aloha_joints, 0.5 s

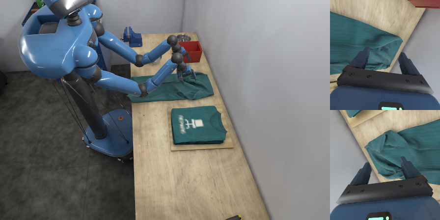R joints -11 43 94 -6 -110 -73, 690 -114 1040, 46 0 -89, -87 16 -46, 83. L joints -15 45 91 -7 -109 -71, 693 74 1042, 46 -1 -89, 88 13 45, 83. Torso joints 605. Base. Camera 352 -1025 1991, 11 57 -81, 99 -15 3
[-0.266, 0.782, 1.592, -0.118, -1.905, -1.237, 0.88, -0.199, 0.753, 1.645, -0.101, -1.924, -1.266, 0.89, 0.605, 0.000, 0.000, 0.000]

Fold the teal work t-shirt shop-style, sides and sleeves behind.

[-0.274, 0.781, 1.585, -0.122, -1.913, -1.374, 0.88, -0.206, 0.751, 1.645, -0.105, -1.932, -1.413, 0.89, 0.605, 0.000, 0.000, 0.000]
